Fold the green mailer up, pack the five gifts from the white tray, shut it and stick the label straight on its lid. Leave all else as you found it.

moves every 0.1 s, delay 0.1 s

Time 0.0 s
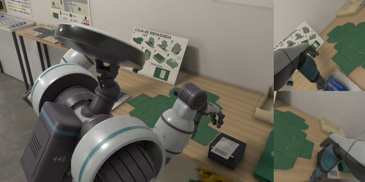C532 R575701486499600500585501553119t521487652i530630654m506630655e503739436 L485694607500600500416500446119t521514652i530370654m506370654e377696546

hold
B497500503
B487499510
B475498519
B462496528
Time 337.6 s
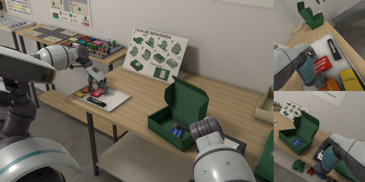C532 R566689450500597525555479581049t521523653i529593655m505593655e552654300 L444727609500600500410500543030t524477635i524406636m509446593e345656547

Lm500500497
Lt500498501i501505499m500500496
Lm500500496
L500502500t500498498m500500497
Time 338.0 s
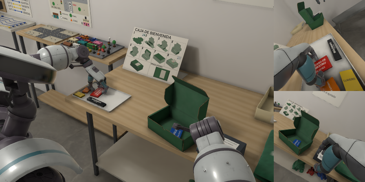C532 R566689450500597525555479581049t521523653i529593655m505593655e552654300 L444727609500600500410500543029t524476637i524408638m509446589e345656547

L500498500i500502499
L500493500e500494501
L500483500m500500499
L500477500t500497499i500503499
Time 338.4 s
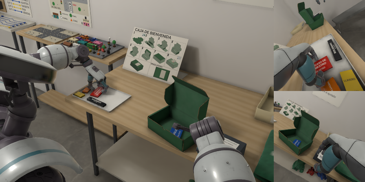C532 R566689450500597525555479581049t521523653i529593655m505593655e552653300 L444724610500600500410500543029t524476636i524408637m509446587e344654547

L500482500t500496499m500500498
Li501504499
Lt500495499i501505498m500499497
Lt500494499
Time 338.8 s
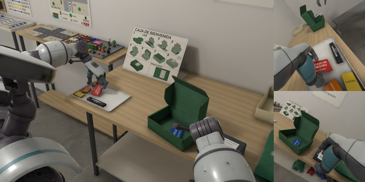C532 R566689450500597525555479581049t521523653i529593655m505593655e552653300 L444719609500600500410500543029t524476636i524408637m509446585e344653547

L500501500i500506498m500499498
L500505499t501493498i501506498m500500498
L500509500t501492498i501507498m500500498
L500512500i501508498m500500498
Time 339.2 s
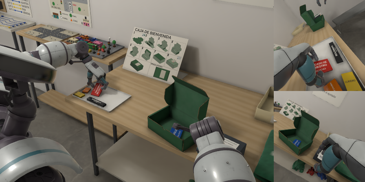C532 R566689450500597525555479581049t521523653i529593655m505593655e552653300 L444722610500600500410500543029t524476636i524408637m509445582e344654547

L500513500
L500513500t500490497i501509497m500500498
L500511500
hold
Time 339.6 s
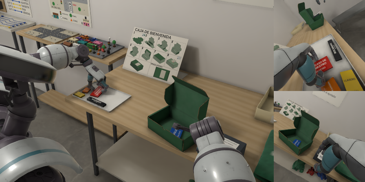C532 R566689450500597525555479581049t521523653i529593655m505593655e552653300 L444726610500600500410500543029t524476636i524408637m509445580e345655547

L500501500
L500499500m500499499
hold
L500498500
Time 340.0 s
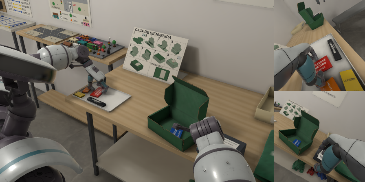C532 R566689450500597525555479581049t521523653i529593655m505593655e552653300 L444726609500600500410500543030t524476636i524408637m509444579e345655547

L500497500
L500497500
L500498500t500491498i501508498
L500498500t500493498i501506498m500500499
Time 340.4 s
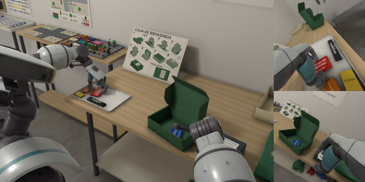C532 R566689450500597525555479581049t521523653i529593655m505593655e552653300 L444725609500600500410500543030t524476636i524408637m509444579e345655547

L500498500t500495499i501504499
L500498500t500498500i500502500m500501500
L500498500t500500501i500500501m500500501
L500498500t499501502i499499502
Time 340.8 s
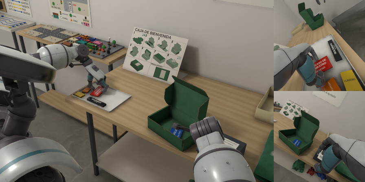C532 R566689450500597525555479581049t521523653i529593655m505593655e552653300 L444724610500600500410500543030t524476636i524408637m509444579e345655547

L500498500i499499502
Lt498504505i499497505m500501503
Lt497507510i498495509m500501507
Lt498506511i499495510m500500507
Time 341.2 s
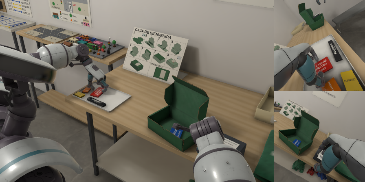C532 R566689450500597525555479581049t521523653i529593655m505593655e552653300 L444724610500600500410500543036t522480642i523404644m509445582e344655547

Lt497506507i499497506m500500508
Lt498503503i499496503m500500507
Lt498503501m500501505
L500498500t502502501i500497502
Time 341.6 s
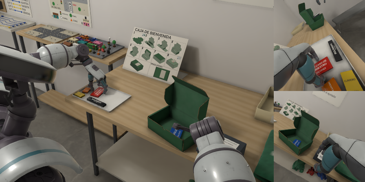C532 R566689450500597525555479581049t521523653i529593655m505593655e552653300 L444724610500600500410500543044t519486650i521399650m509445592e344655547

L499496501t502500501m500500501
L498495501500501500500i500499502
L498495502t501500501i500500501
L498496502
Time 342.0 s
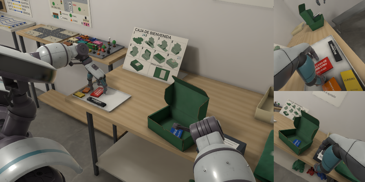C532 R566689450500597525555479581049t521523653i529593655m505593655e552653300 L443722610500600500410500544045t521486651i521397652m509445592e344654547

L499498501
hold
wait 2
L500505498
L499509497
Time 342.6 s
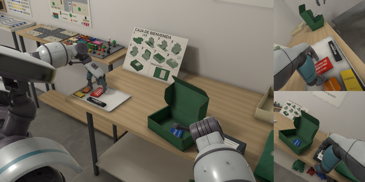C532 R566689450500597525555479581049t521523653i529593655m505593655e552653300 L443722610500600500410500544046t522487651i521397653m509445592e344654547

L499508498
hold
hold
L500507500t500498497i500504494
L500511500t501496493i501505492e501500500
